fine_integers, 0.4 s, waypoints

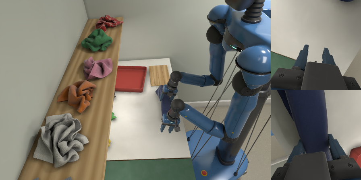R 368 -161 815, 28 0 -96, 96 -2 28, 63. L 397 127 847, 26 0 -97, -97 0 -26, 40. Base. Camera 497 844 1855, 6 -73 -68, -100 -1 -8
36771,-16070,81476,20932,20495,2914,6325,39723,12681,84652,-20774,20870,-2772,4016,0,0,0

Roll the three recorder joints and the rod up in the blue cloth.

37633,-16228,82210,21060,20634,2640,5372,39725,12686,84652,-20776,20871,-2775,4016,-4,12,4
